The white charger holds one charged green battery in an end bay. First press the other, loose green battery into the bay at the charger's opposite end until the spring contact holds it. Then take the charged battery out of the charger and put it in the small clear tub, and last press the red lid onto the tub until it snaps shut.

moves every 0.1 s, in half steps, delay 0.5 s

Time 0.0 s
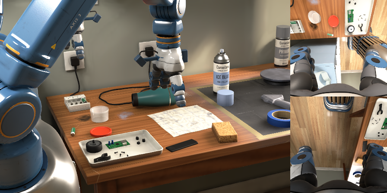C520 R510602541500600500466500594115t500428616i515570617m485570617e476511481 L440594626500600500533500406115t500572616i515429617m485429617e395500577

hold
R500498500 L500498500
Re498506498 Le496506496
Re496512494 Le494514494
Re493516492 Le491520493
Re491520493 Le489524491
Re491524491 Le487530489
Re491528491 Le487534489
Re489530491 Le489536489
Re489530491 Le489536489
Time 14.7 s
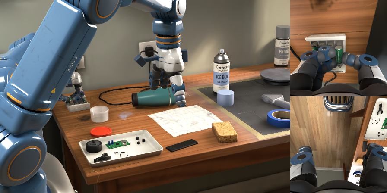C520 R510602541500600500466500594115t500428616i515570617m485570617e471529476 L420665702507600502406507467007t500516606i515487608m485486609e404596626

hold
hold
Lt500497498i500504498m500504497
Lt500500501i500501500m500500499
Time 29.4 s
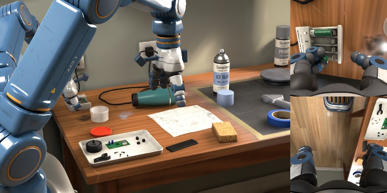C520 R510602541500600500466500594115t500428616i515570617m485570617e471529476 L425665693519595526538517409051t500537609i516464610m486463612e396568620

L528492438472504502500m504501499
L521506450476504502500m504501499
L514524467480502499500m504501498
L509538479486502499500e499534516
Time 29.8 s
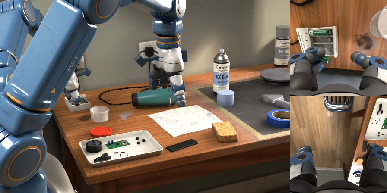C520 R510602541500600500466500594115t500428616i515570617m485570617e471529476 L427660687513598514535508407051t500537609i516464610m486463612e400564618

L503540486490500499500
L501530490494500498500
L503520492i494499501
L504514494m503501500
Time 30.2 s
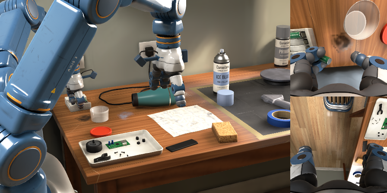C520 R510602541500600500466500594115t500428616i515570617m485570617e471529476 L432661676512599495533491406050t500537609i516465610m486464611e402565618

L502514494
L502514494
L502514496
L500514498
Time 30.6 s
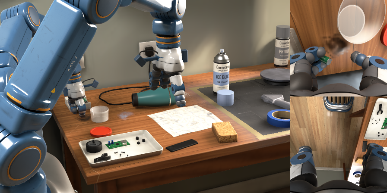C520 R510602541500600500466500594115t500428616i515570617m485570617e471529476 L433668673513599490533486406050t500537609i516465610m486464610e402570621

L502516498
L504514500
L508514499m504499501
Li496498501
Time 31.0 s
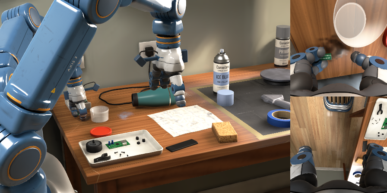C520 R510602541500600500466500594115t500428616i515570617m485570617e471529476 L433671672513599491533487406050t500537609i514464610m485465610e402570621

L506512498m506498502
hold
Lm507497502
Li497497501
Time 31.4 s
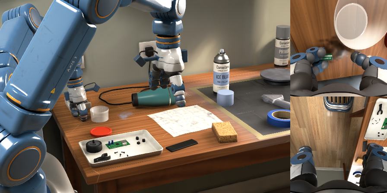C520 R510602540500600500466500594115t500428616i515570617m485570617e471529476 L434671673512599492533488406049t500537609i514465610m483466609e403571621

hold
Lm508496502
Li498497501
Lm508496503
L504510500497502492500
L504510500499502488500m508496503
L502510498501500486500m508495503
L504510498501500484500m509495503
L502508498501502486500m509494503
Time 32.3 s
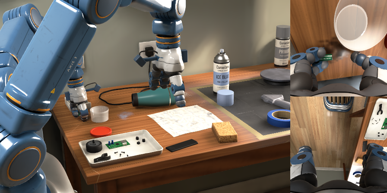C520 R510602540500600500466500594115t500428616i515570617m485570617e471529476 L434671673512599492533488406049t500537609i515465610m484465609e403571621

L502506496499502488500
L500502496
L498500498i496500500
L498494498498500496500m505494502
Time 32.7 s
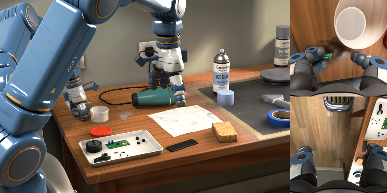C520 R510602540500600500466500594115t500428616i515570617m485570617e471529476 L434671673520598495532488406050t500537609i516463611m484466609e399570621

L498488498i495501500
L498486498i495502499m504496500
L496484500m504498499
Li496502499m503500499
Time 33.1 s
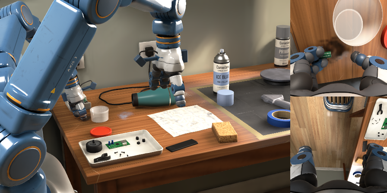C520 R510602541500600500466500594115t500428616i515570617m485570617e471529476 L434670672524597495531487406051t500537609i516462611m487464611e396569620

L498496500i499502500m499502499
Li501501500m496504499
Li502500500m496504499
Li503500500m496503499
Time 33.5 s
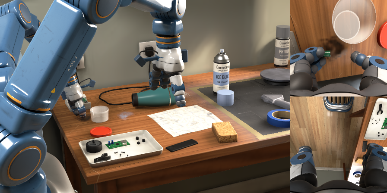C520 R510602541500600500466500594115t500428616i515570617m485570617e471529476 L433667672526596494531486406053t500537609i514463610m490460612e395567619

Lm497502499
hold
hold
hold
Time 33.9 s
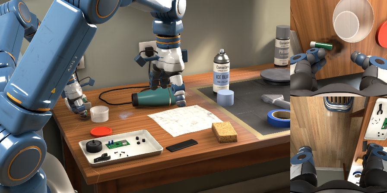C520 R510602541500600500466500594115t500428616i515570617m485570617e471529476 L433667672526596494531486406051t500537609i513464610m488462611e395566619

hold
hold
hold
L500488502502506504500
